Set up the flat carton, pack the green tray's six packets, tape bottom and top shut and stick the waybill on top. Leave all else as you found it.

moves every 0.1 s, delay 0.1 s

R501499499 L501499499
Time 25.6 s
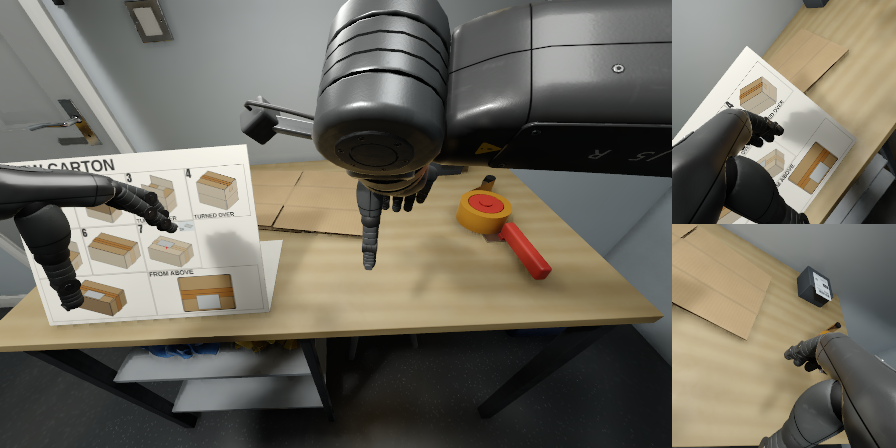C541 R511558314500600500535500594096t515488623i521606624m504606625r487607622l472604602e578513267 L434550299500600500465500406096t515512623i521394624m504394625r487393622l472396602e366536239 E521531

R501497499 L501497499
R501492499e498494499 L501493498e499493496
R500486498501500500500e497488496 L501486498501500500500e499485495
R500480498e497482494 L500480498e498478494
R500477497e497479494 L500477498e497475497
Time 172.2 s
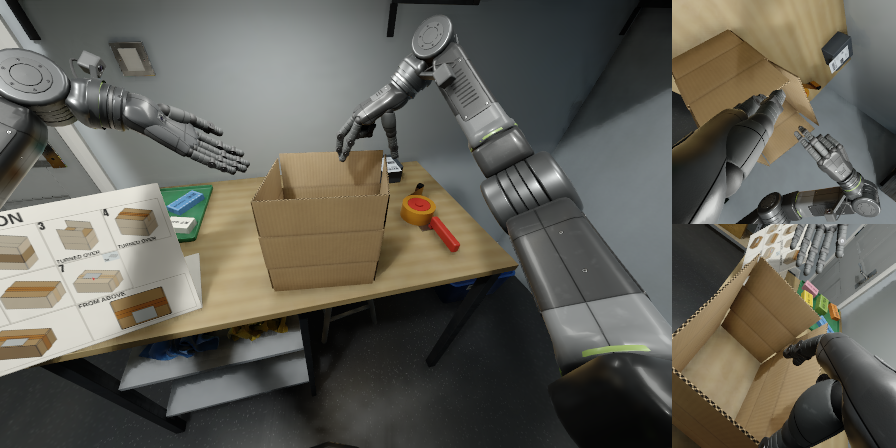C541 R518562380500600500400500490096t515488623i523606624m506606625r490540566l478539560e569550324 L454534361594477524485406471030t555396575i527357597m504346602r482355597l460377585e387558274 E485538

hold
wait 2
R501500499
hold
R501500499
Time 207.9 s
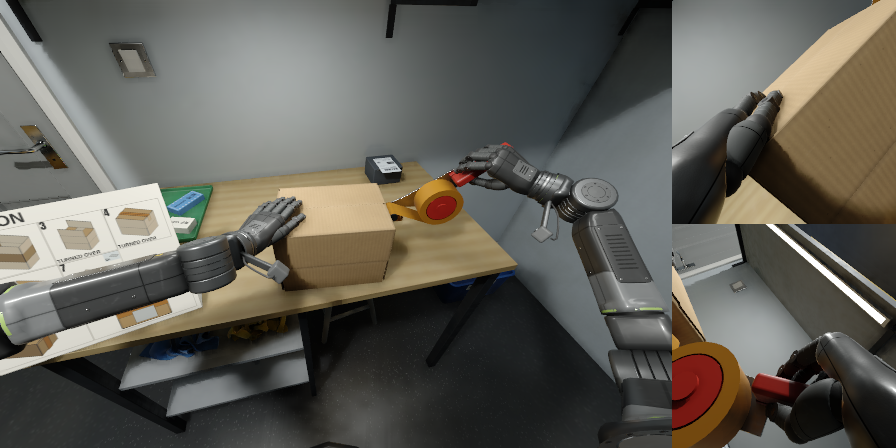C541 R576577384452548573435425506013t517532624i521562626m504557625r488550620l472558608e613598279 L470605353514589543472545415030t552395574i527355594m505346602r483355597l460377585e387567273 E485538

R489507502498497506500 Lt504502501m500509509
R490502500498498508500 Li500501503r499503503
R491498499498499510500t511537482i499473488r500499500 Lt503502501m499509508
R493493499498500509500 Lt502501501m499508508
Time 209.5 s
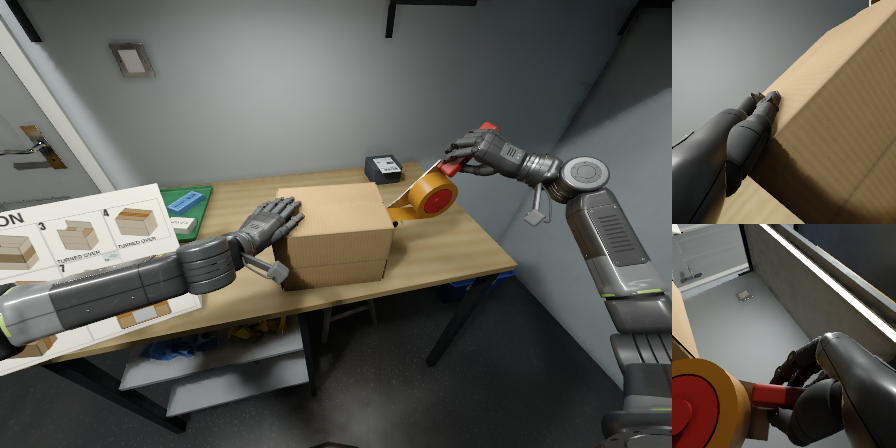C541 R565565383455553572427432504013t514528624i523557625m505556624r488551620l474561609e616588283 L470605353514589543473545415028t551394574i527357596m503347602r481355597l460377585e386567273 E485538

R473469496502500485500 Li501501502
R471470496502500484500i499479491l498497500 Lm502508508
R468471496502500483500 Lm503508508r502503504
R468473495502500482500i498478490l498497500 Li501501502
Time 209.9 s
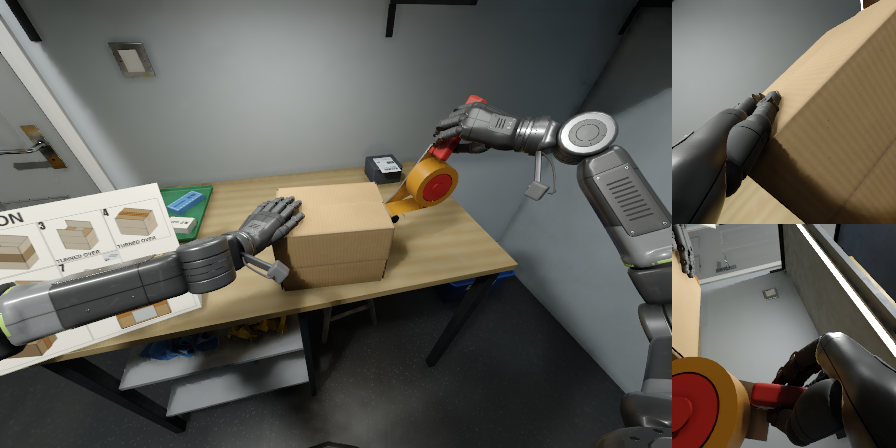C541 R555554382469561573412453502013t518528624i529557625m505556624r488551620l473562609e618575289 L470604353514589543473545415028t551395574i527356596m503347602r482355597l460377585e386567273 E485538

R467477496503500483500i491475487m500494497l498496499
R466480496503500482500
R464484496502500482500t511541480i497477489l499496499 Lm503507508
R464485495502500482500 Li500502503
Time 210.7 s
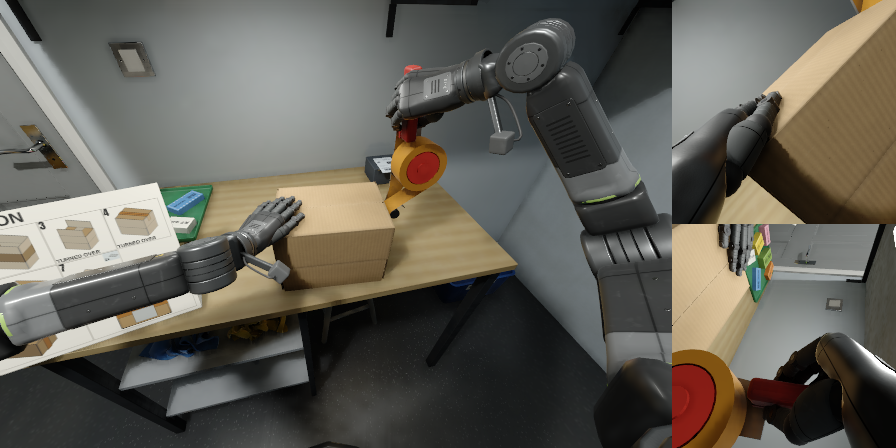C541 R532544379504562578400506500013t519529624i522559626m505555624r488550620l472559608e600561311 L470604353514589543473545415028t551395575i527357598m504347602r482355598l460377585e387567273 E485538

R463496495503500481500t508540481 Lt500501501i500501500m503507507
R463496495503500481500 Lt499500501i500501500
R462497494502500482500 Lt499500500i499505504
R462498494502500484500t507538482m500494497l502498500 Lt500501500i499501499m503507506r501502503
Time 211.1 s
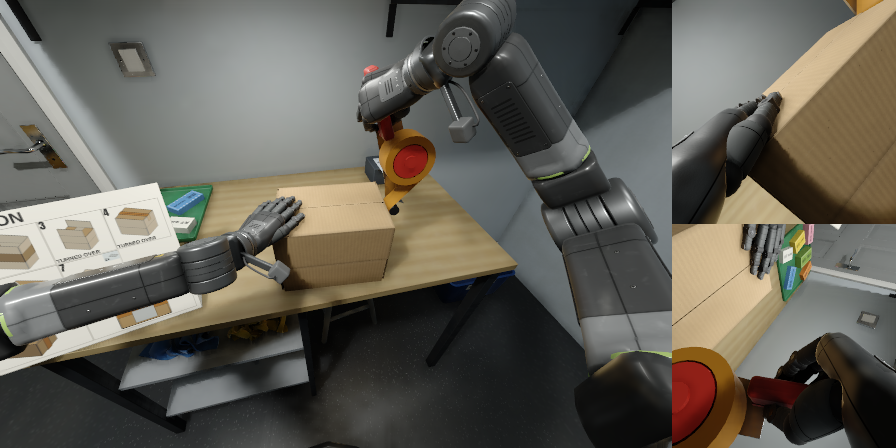C541 R520543378520556580405533501013t519530624i522560626m504555624r488550620l472559609e587554319 L470604353514589543473545415028t551395575i527357597m504347602r482355598l460377585e387567273 E485538

R460498494502500487500 Lt499500500i499501499
R460499494502500492500 Li499501499m503506506r501502502
R460500494501500496500 Li499501499r501506506
R460502494500500499500 Lt501500500i499501498r501507507
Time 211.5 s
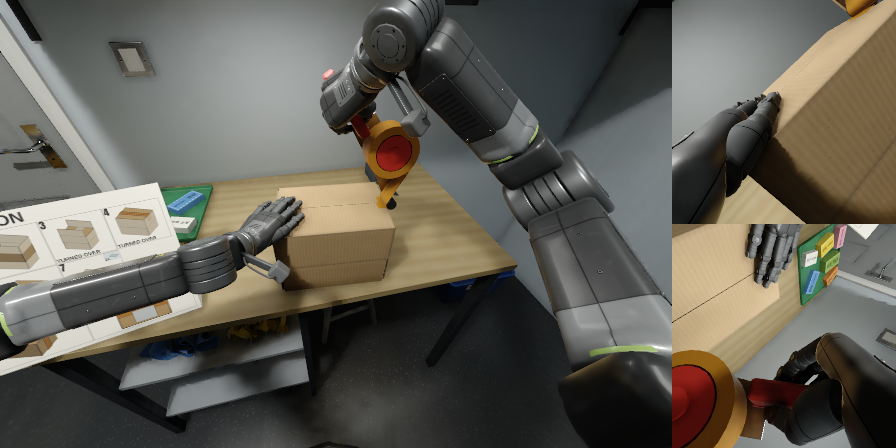C541 R505543376528550582412547502013t518529624i522560626m504555624r488550620l472560609e573548324 L470604353514589543473545415028t550395575i527356596m505347602r483355598l460377585e387567273 E485538

R462503496t507538482l502496499 Li500501499m502507508r501502502
R463502496 Lr501502501
R462502496500500501500 Li500501502m502507507r500502501
R462501496 Li500500502m502507507r500502501
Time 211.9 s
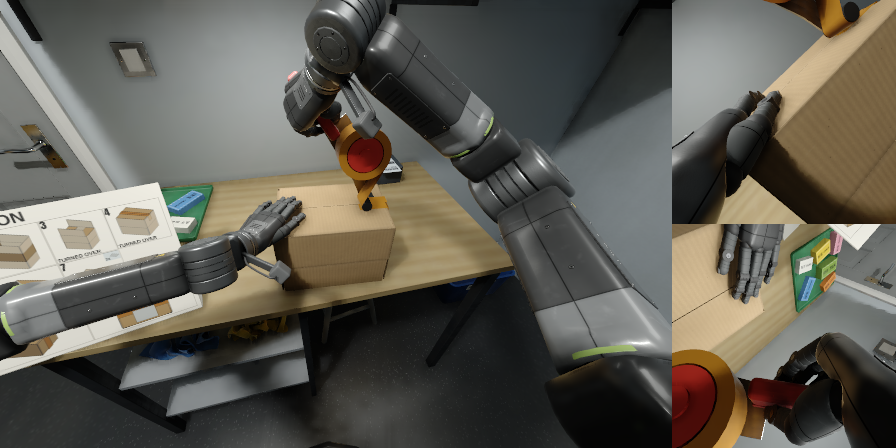C541 R491543374529550581412548502013t518529624i522560626m504555624r488550620l472559609e560546326 L470604353513589543473545415028t551395574i527357595m505347602r483355598l460377585e388567273 E485538

R462501496t506538482l503497499 Lr500502500
R463501496
R463501496500500501500 Li500501502r500503500
R464501495
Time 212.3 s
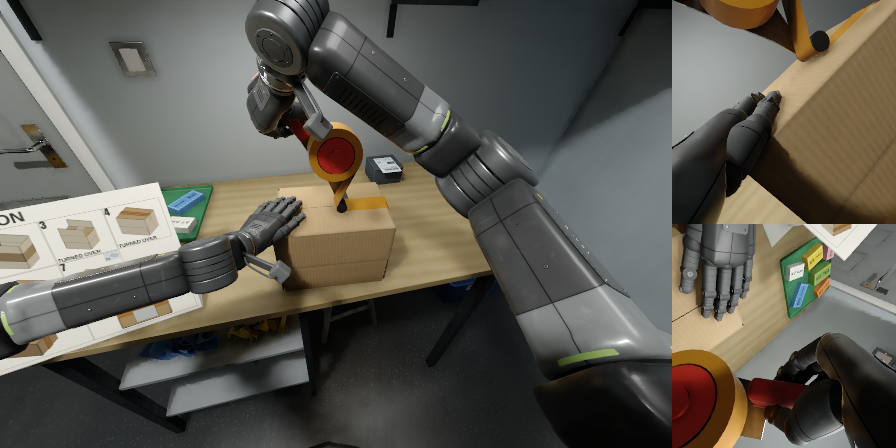C541 R476543372530550581413549502013t518529624i522560626m504555624r488550620l473559609e547543326 L471605353513589543473545415029t551395574i527356595m505346601r483355596l460377585e388567273 E485538

R474501496
R487501498 Lr500501501
R498500501 Lr500502502
Rt505538483l502498499 Lm501508508r499502503
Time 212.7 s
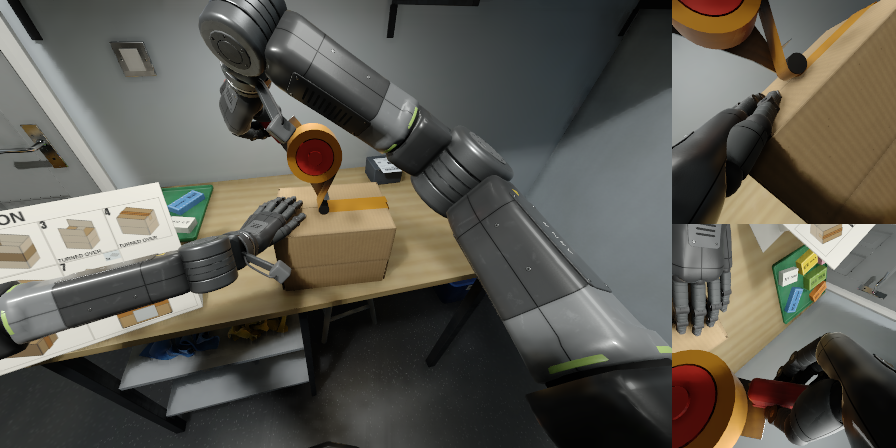C541 R469544371530550581413549502013t517529624i522560626m504555624r488551620l473559609e541542325 L471605353513590542473545415029t551395574i527356596m505346601r483356595l460377585e388567274 E485538

Lt500501501i500502503
R504498501
R514490502500500503500 Lt500501501m502508509r500502504
R525483504499500507500e526498502
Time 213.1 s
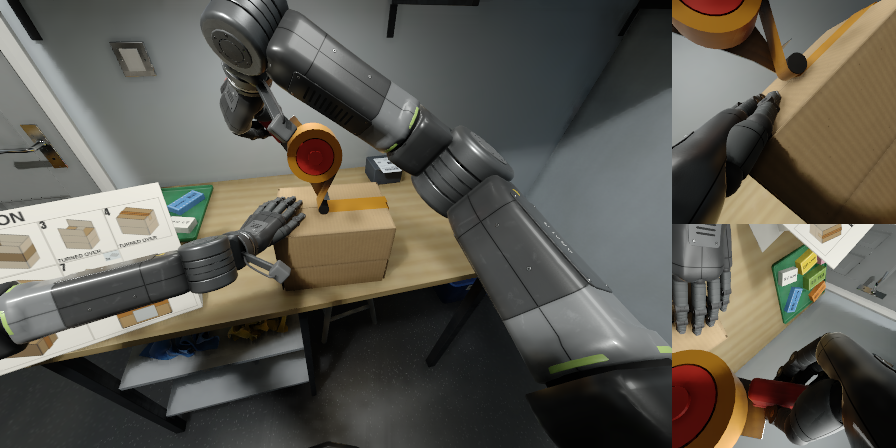C541 R471543371529550581412548502013t518530624i522560626m504555624r488551620l473559608e543542325 L471605353514589542472545415029t551395574i527356596m505346601r483355596l460377585e388567273 E485538

R534481505499500512500 Lt500500501i500503503r500504505
R537483504498500517500t502535484i498472488m501493496l499502501 Lr499503504
R537486504498500519500r500501500l498502501
R536486505498500520500 Lt500501501
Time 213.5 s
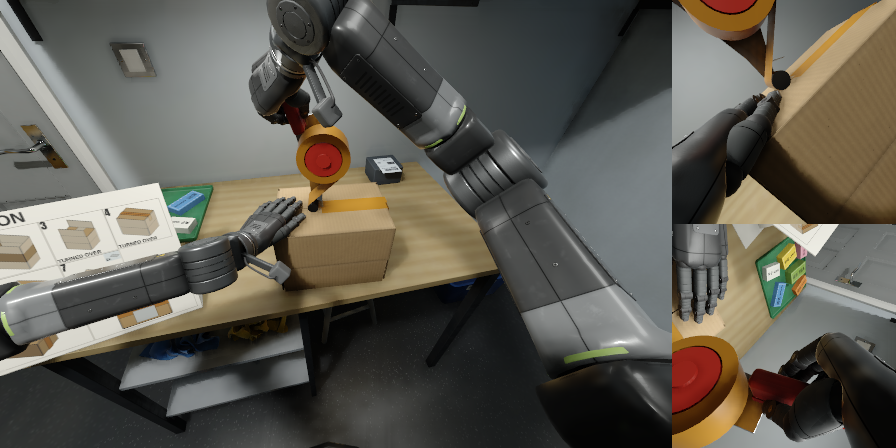C541 R484537373518557580404529501011t523533624i519564627m504555623r489549619l473559609e558545326 L471605353513589543473545415029t551395574i526356596m504346602r482355597l460377585e388567273 E485538

R536486505497500520500t496533484i500471487r500501500l499499500 Lt499501501i501502503
R538487504497500520500 Lt499500501r500503503
R543490504497500520500t494532484 Lt500501501i501502502
R547493505498500520500 Li500505505m501508508
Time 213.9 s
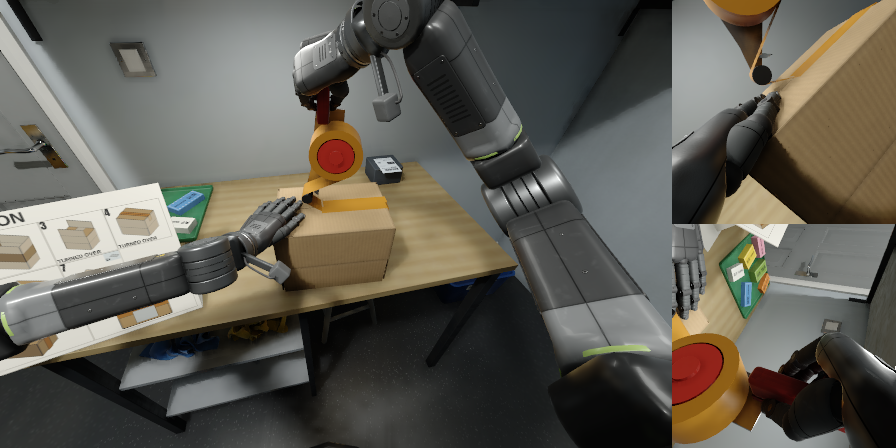C541 R498533375501563578400501500011t523533624i522563627m504555623r489550619l472559609e574554324 L471605353514589543473545415029t551395575i527356597m504346602r482355597l460377585e388567273 E485538

R550495506497500520500 Li501503502
R551496506497501520500t494534484i498471487l501499500 Lt501500500i500506506
R551497506497501520500 Lt501500500i501502501
R552497506497500520500 Li500502500
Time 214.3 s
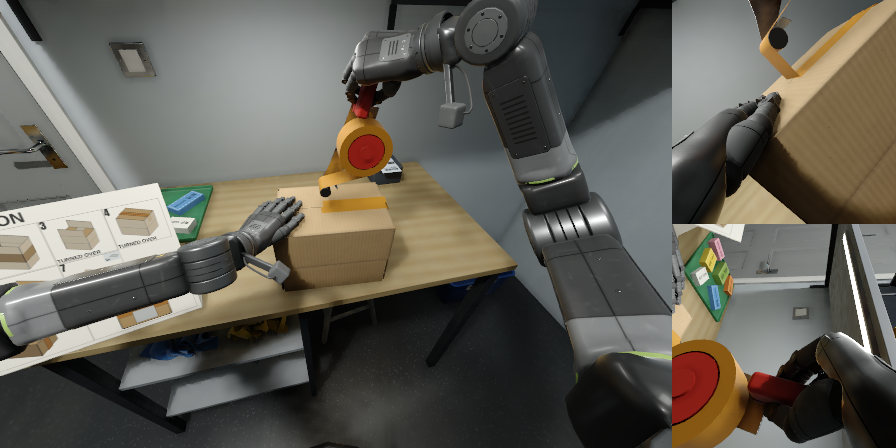C541 R515532377486564576403477501012t519531624i521562626m504555623r489550619l473558609e586562319 L470604353514589543473545415028t550395575i527357598m504347603r482356598l460377585e387568273 E485538

R552498506497500520500i499473488l500499500
R553498506498500520500 Li500505503r500502502
R556500507498500519500 Li500503502
R552500507498500516500
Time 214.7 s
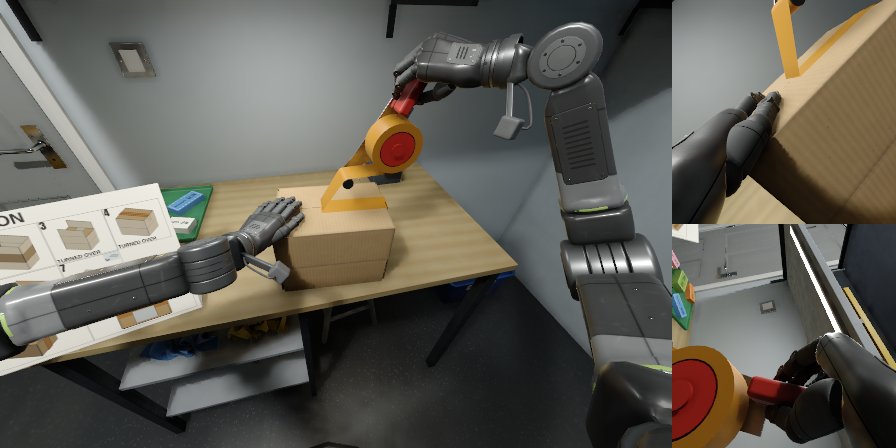C541 R535531379468560574413451502012t516530624i522561626m505555623r489550619l473557609e600572309 L470605353514589543473545415028t551395574i527357596m504347602r482355597l460377585e387568273 E485538

R533500504498501510500 Lr500502503
Re507500494
Lt501500500r501502503
R497498500500500499500
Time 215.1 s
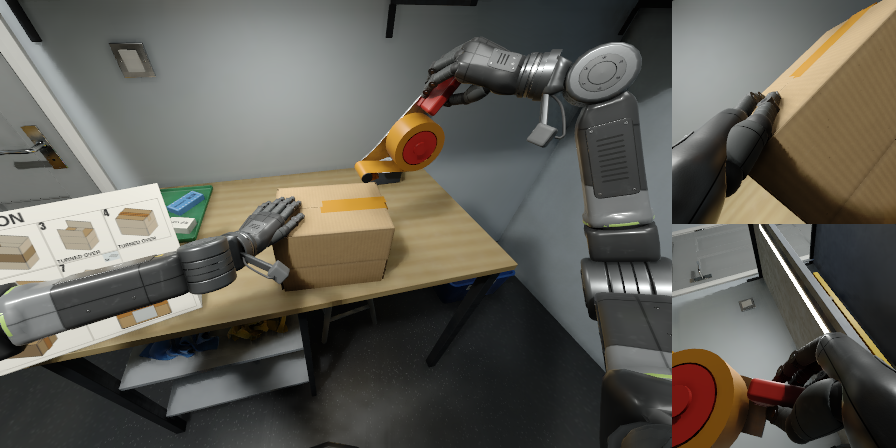C541 R546532381462557573419441503012t516530624i523560626m505554623r489550619l472557609e606576303 L470605353514589543473545415028t551395574i527357596m504346602r482355597l460377585e387567273 E485538

Lm502508508r501502502
Li501502504r500501502
R499499499 Lt499500500
Li500503505r501502503
